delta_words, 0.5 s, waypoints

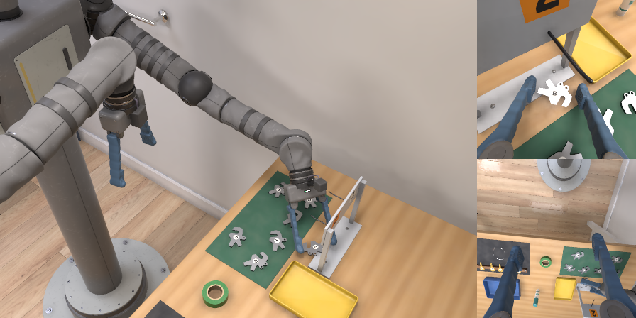R -223 673 686, 0 100 0, 34 0 94, 124. L 210 939 655, 22 72 -66, -97 6 -25, 74. Camera 965, 1 70 72, 100 -1 0

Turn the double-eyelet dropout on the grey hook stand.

R right 0 L right 1 down 7 ccw 1
